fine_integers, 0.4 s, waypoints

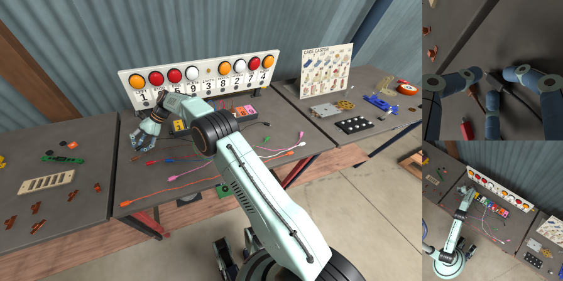R 570 369 21, -23 71 -67, 20 -64 -74, 29, tips 0 -22 147, 19 11 147, -20 12 146. Base. Head -18 50. Camera 54 186 567, 61 -20 -76, -31 -95 0
57017,36884,2101,-22795,-3563,1614,2918,0,-2240,14661,1949,1125,14668,-1972,1155,14634,0,0,0,-3187,8667

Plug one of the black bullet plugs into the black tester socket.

57059,36866,1601,-22796,-3562,1612,356,0,-778,14292,394,275,14140,-515,303,14204,-4,1,0,-3174,8660
